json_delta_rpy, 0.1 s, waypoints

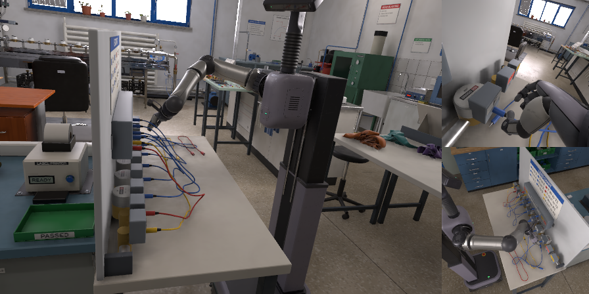R 575 -209 951, 53 -3 -85, -7 -100 0, 13, tips 14 21 90, 14 57 92, 6 37 59, -9 34 53. Base. Camera 643 1133 1352, -28 -90 -32, -96 26 10

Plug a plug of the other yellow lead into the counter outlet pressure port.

{"arm": {"position": {"x": -2.1, "y": -0.1, "z": 4.0}, "rotation": {"roll": 0.0, "pitch": 0.5, "yaw": 0.5}, "grip": 0.15, "thumb": {"thumb_x": 1.1, "thumb_y": 0.7, "thumb_z": 0.1}, "index": {"index_x": 0.1, "index_y": 0.7, "index_z": -0.2}, "middle": {"middle_x": 0.0, "middle_y": 0.2, "middle_z": 2.3}, "ring": {"ring_x": 0.0, "ring_y": -0.5, "ring_z": 2.4}}, "base": {"forward": 0.1, "left": 0.1, "turn_left": 0.0}}
